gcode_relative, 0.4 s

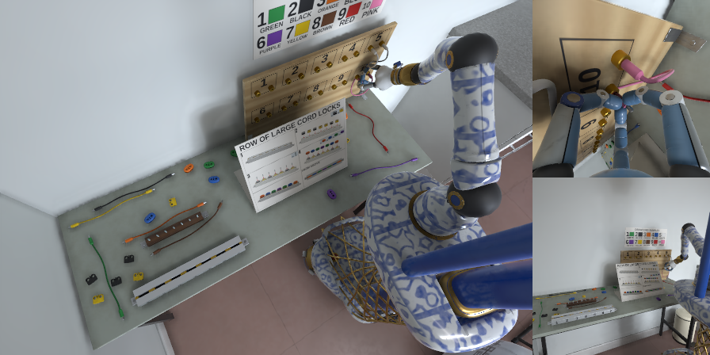R 659 -47 139, 62 40 -68, -76 8 -65, 5, tips 0 -8 130, 12 4 133, -11 5 133. Base. Camera -18 605 1016, 38 -16 -91, -29 -96 4

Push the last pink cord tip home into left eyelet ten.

G91 G1 X1.5 Y0.0 Z-0.2 A0.0 B0.0 C0.0 S0.0
M100 (index) -1.9 -0.9 -0.8
M100 (middle) 1.9 -0.8 -1.3
M100 (base) -0.3 -0.1 0.0
